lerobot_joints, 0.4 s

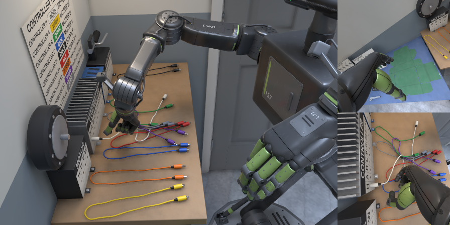R joints 102 22 -111 80 -92 89 22, 575 -163 948, 58 7 -81, -60 -65 -48, 16, tips 17 25 107, 17 69 107, 6 43 73, -10 40 65, -21 39 59. L joints 23 119 18 118 116 -79 34, 327 334 1233, 0 0 -100, -100 0 0, 96, tips 15 12 123, 21 -106 124, 4 -106 125, -13 -107 122, -28 -104 102. Torso joints 404. Base. Camera 579 612 1634, -19 -76 -63, -96 26 -2
{"right_j1.pos": 102.0, "right_j2.pos": 21.9, "right_j3.pos": -111.0, "right_j4.pos": 80.5, "right_j5.pos": -92.1, "right_j6.pos": 89.0, "right_j7.pos": 21.9, "right_grip.pos": 17, "right_thumb_x.pos": 17.2, "right_thumb_y.pos": 25.2, "right_thumb_z.pos": 107.1, "right_index_x.pos": 17.0, "right_index_y.pos": 69.2, "right_index_z.pos": 107.4, "right_middle_x.pos": 6.3, "right_middle_y.pos": 43.2, "right_middle_z.pos": 73.0, "right_ring_x.pos": -9.7, "right_ring_y.pos": 40.1, "right_ring_z.pos": 65.5, "right_little_x.pos": -21.3, "right_little_y.pos": 38.9, "right_little_z.pos": 59.0, "left_j1.pos": 23.4, "left_j2.pos": 118.9, "left_j3.pos": 17.8, "left_j4.pos": 118.3, "left_j5.pos": 116.1, "left_j6.pos": -78.9, "left_j7.pos": 33.8, "left_grip.pos": 100, "left_thumb_x.pos": 15.0, "left_thumb_y.pos": 12.0, "left_thumb_z.pos": 123.1, "left_index_x.pos": 21.1, "left_index_y.pos": -105.7, "left_index_z.pos": 124.2, "left_middle_x.pos": 4.0, "left_middle_y.pos": -106.2, "left_middle_z.pos": 125.3, "left_ring_x.pos": -12.6, "left_ring_y.pos": -106.9, "left_ring_z.pos": 121.5, "left_little_x.pos": -28.2, "left_little_y.pos": -104.4, "left_little_z.pos": 102.2, "t1.pos": 403.8, "forward.pos": 0.0, "left.pos": 0.0, "turn_left.pos": 0.0}

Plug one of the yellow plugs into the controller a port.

{"right_j1.pos": 99.0, "right_j2.pos": 7.1, "right_j3.pos": -109.1, "right_j4.pos": 63.4, "right_j5.pos": -78.5, "right_j6.pos": 102.6, "right_j7.pos": 49.0, "right_grip.pos": 17, "right_thumb_x.pos": 17.2, "right_thumb_y.pos": 25.4, "right_thumb_z.pos": 106.6, "right_index_x.pos": 17.0, "right_index_y.pos": 68.2, "right_index_z.pos": 107.5, "right_middle_x.pos": 6.3, "right_middle_y.pos": 43.3, "right_middle_z.pos": 74.6, "right_ring_x.pos": -9.7, "right_ring_y.pos": 39.9, "right_ring_z.pos": 66.2, "right_little_x.pos": -20.7, "right_little_y.pos": 38.7, "right_little_z.pos": 59.6, "left_j1.pos": 23.3, "left_j2.pos": 119.1, "left_j3.pos": 18.0, "left_j4.pos": 118.2, "left_j5.pos": 116.3, "left_j6.pos": -78.9, "left_j7.pos": 33.8, "left_grip.pos": 100, "left_thumb_x.pos": 15.0, "left_thumb_y.pos": 11.9, "left_thumb_z.pos": 123.1, "left_index_x.pos": 21.1, "left_index_y.pos": -105.6, "left_index_z.pos": 124.2, "left_middle_x.pos": 4.0, "left_middle_y.pos": -106.2, "left_middle_z.pos": 125.3, "left_ring_x.pos": -12.6, "left_ring_y.pos": -106.9, "left_ring_z.pos": 121.5, "left_little_x.pos": -28.2, "left_little_y.pos": -104.3, "left_little_z.pos": 102.2, "t1.pos": 403.0, "forward.pos": 0.1, "left.pos": -0.1, "turn_left.pos": 0.0}
